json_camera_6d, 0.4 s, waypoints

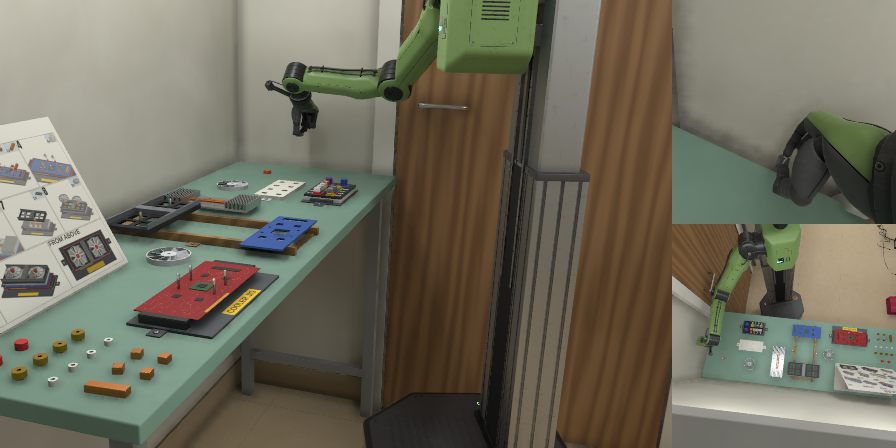R -107 -267 2143, -10 92 38, 36 -32 87, 6, tips 17 32 107, 18 60 108, 6 45 63, -10 43 56. Base. Camera 454, 3 -96 -28
{"arm": {"position": [-0.107, -0.267, 2.143], "rotation": [-0.926, -0.223, 0.304, 0.364, -0.324, 0.873], "gripper": 0.006, "thumb": [0.017, 0.032, 0.107], "index": [0.018, 0.060, 0.108], "middle": [0.006, 0.045, 0.063], "ring": [-0.010, 0.043, 0.056]}, "base": [0.000, 0.000, 0.000]}

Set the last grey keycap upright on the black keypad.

{"arm": {"position": [-0.126, -0.211, 2.054], "rotation": [-0.997, -0.068, -0.032, -0.011, -0.289, 0.957], "gripper": 0.000, "thumb": [0.017, 0.038, 0.104], "index": [0.019, 0.052, 0.104], "middle": [0.007, 0.045, 0.063], "ring": [-0.010, 0.043, 0.056]}, "base": [0.000, 0.000, 0.001]}
